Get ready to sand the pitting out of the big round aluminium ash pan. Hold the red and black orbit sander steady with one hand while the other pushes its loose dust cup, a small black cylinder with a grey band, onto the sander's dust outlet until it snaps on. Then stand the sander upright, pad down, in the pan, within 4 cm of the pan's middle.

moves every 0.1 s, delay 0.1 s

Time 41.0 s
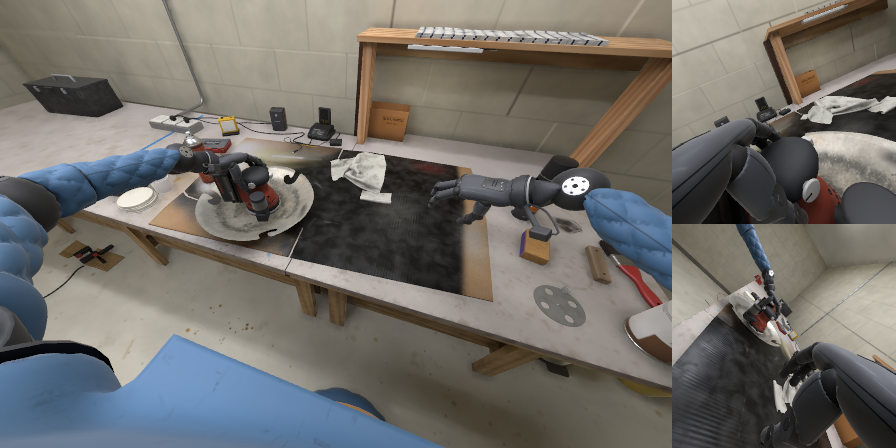C547 R567596353481592533420466550064t517506623i527587625m506587625r487541566e622566255 L429612406537592513467527410079t515499624i529399623m506407625r484412621e383554307

Lt502516497i501487496m500485499r499484499
L501498498t502517494i502485492m500484495r498481496
Lt501512494i501491494m500488495r498484495
Li500498498
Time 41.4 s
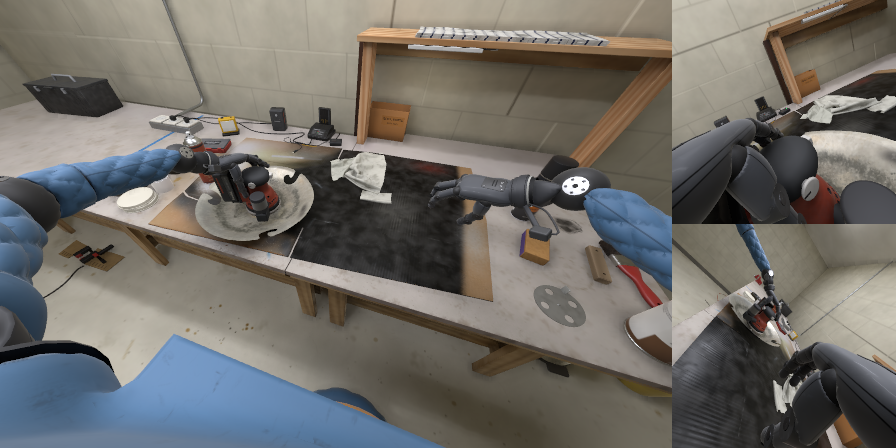C547 R567596353481592533420466550064t517506623i527587625m506587625r487541566e622566255 L429612406537592513467526410096t517519619i530383617m506387621r482388618e383554307

Lt500503498i500502501
hold
L500495498i500502501
L497478497e497488500
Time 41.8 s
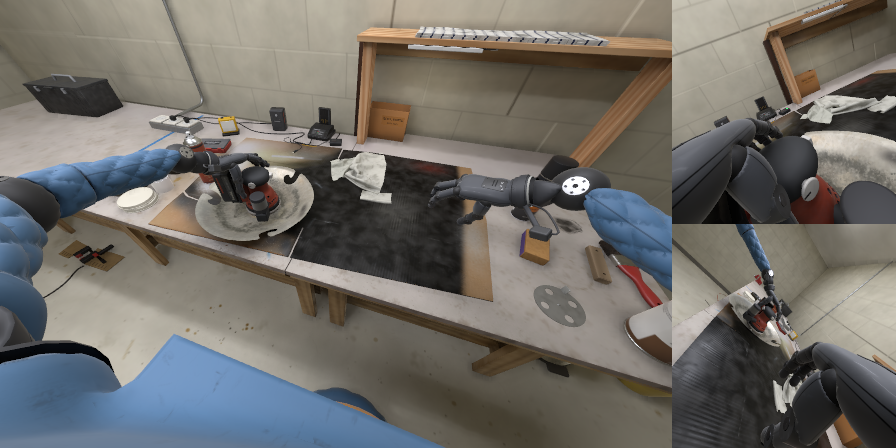C547 R567596353481592533420466550064t517506623i527587625m506587625r487541566e622566255 L429612406537592513467527410096t517521617i530385618m506384619r481385616e383554307

L494461496
L492453495
L494455491
L499460480503499501500
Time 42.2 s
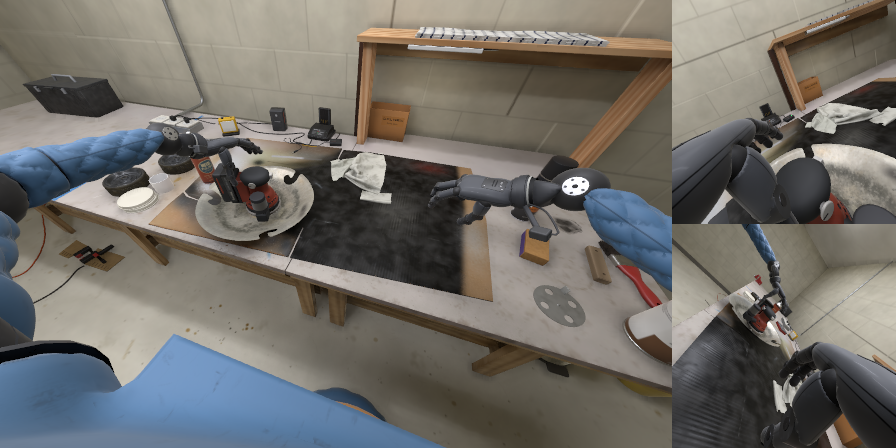C547 R567597353481592533420466550064t517506623i527587625m506587625r487541566e622566255 L426596405537592514467527410096t517522617i530385618m506384619r481384616e379548304

L504468468505498503500
L508473460506497503500
L510476458506497502500
L510478458506497502500
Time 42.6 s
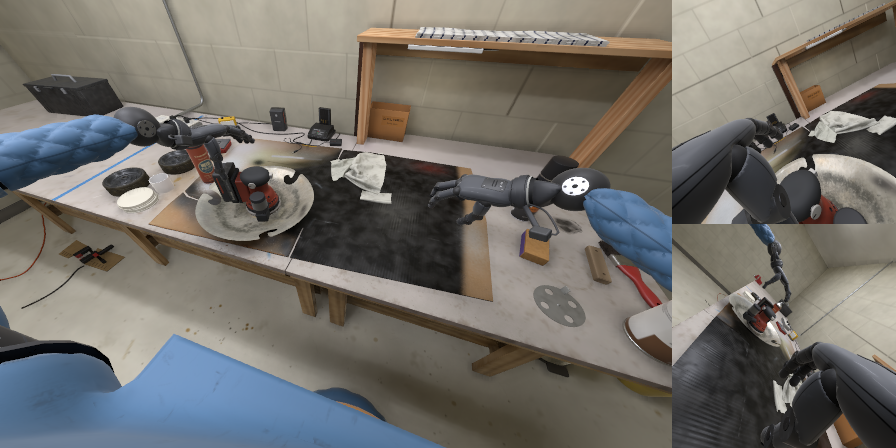C547 R567597353481592533420466550064t517506623i527587625m506587625r487541566e622566255 L428583391533592522469532411096t517522617i530385618m506384619r481384616e370542292

L510479462506497503500
L506486476
hold
L501499499
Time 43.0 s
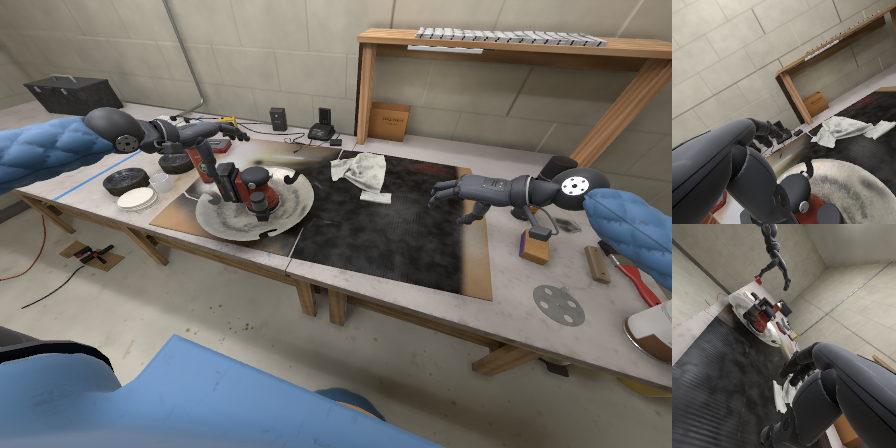C547 R567597353481592533420466550064t517506623i527587625m506587625r487541566e622566256 L431576379529591529471538412096t517522617i530385618m506384619r481384616e364541281

hold
hold
hold
hold
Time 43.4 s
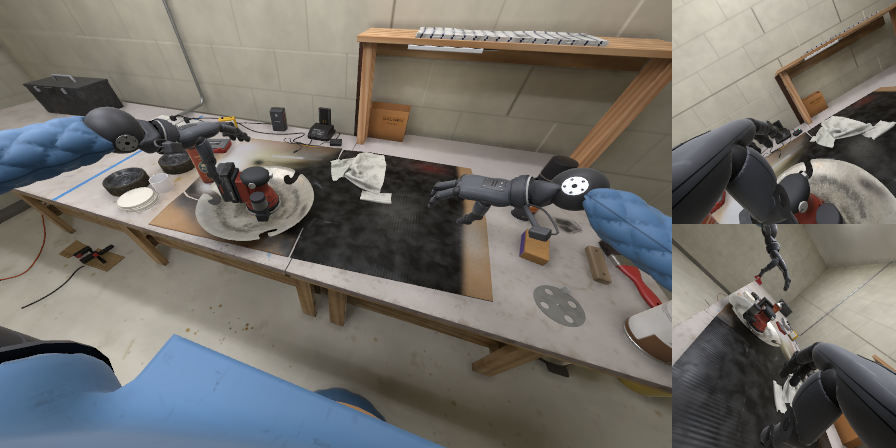C547 R567597353481592533420466550064t517506623i527587625m506587625r487541566e622566256 L431576379529591529471537412096t517522617i530385618m506384619r481384616e364541280

hold
hold
hold
hold
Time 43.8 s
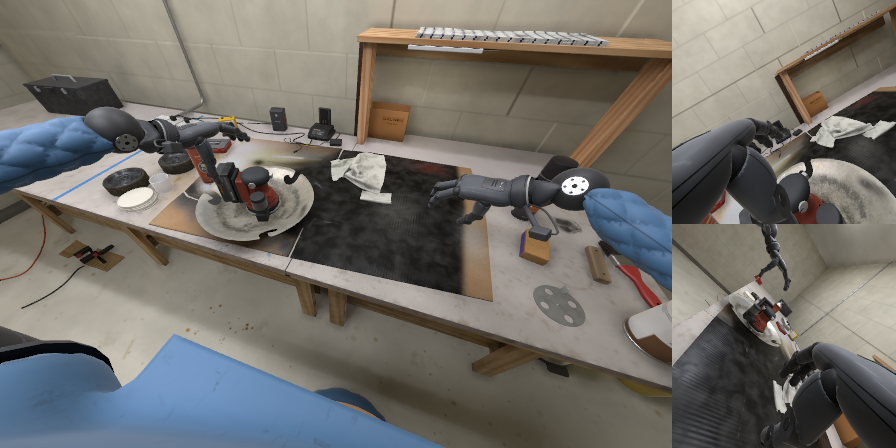C547 R567597353481592533420466550064t517506623i527587625m506587625r487541566e622566256 L431576379529591529471537412096t517522617i530385618m506384619r481384616e364541280

hold
hold
hold
hold
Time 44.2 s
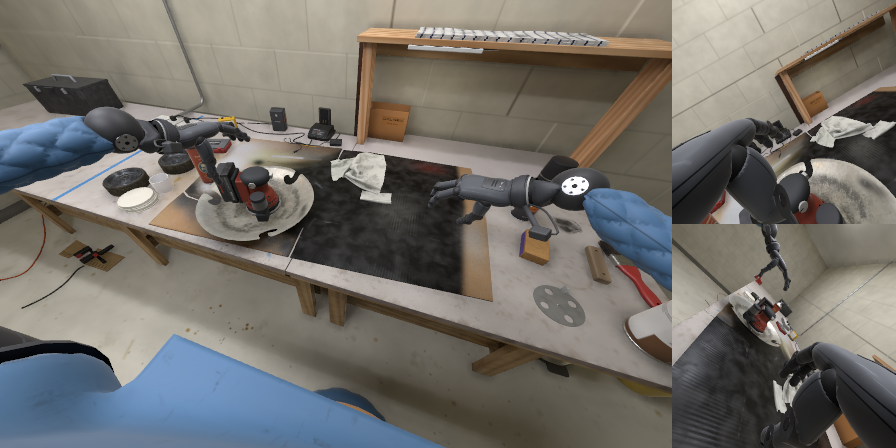C547 R567597353481592533420466550064t517506623i527587625m506587625r487541566e622566256 L431576379529591529471537412096t517522617i530385618m506384619r481384616e364541280

done
